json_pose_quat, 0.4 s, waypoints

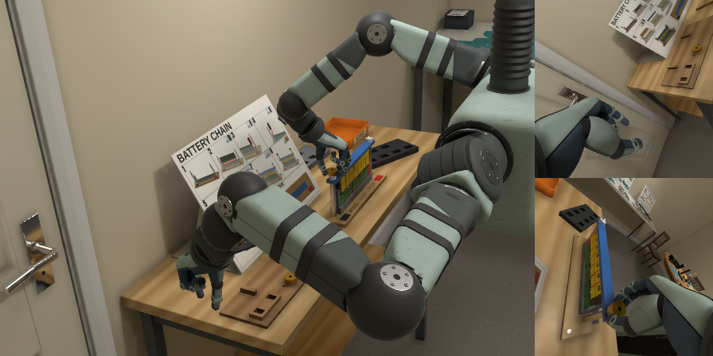R 473 -195 938, 1 0 -100, -70 -71 -1, 21, tips 14 22 104, 20 55 105, 5 56 105, -8 37 47. L 413 419 993, 0 0 -100, -94 35 1, 16, tips 13 -19 105, 13 -60 105, 5 -36 62, -9 -34 55. Base. Camera -142 1116 1623, 47 -77 -43, -87 -49 -7
{"right": {"position": [0.473, -0.195, 0.938], "rotation": [0.003, -0.925, 0.381, -0.005], "gripper": 0.021, "thumb": [0.014, 0.022, 0.104], "index": [0.020, 0.055, 0.105], "middle": [0.005, 0.056, 0.105], "ring": [-0.008, 0.037, 0.047]}, "left": {"position": [0.413, 0.419, 0.993], "rotation": [0.001, 0.570, -0.822, -0.002], "gripper": 0.016, "thumb": [0.013, -0.019, 0.105], "index": [0.013, -0.060, 0.105], "middle": [0.005, -0.036, 0.062], "ring": [-0.009, -0.034, 0.055]}, "base": [0.000, 0.000, 0.000]}

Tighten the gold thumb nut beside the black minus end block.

{"right": {"position": [0.473, -0.194, 0.939], "rotation": [0.002, -0.952, 0.305, -0.004], "gripper": 0.025, "thumb": [0.014, 0.020, 0.105], "index": [0.020, 0.058, 0.105], "middle": [0.005, 0.059, 0.105], "ring": [-0.008, 0.036, 0.047]}, "left": {"gripper": 0.017, "index": [0.013, -0.059, 0.105], "middle": [0.005, -0.036, 0.063], "ring": [-0.009, -0.034, 0.054]}}
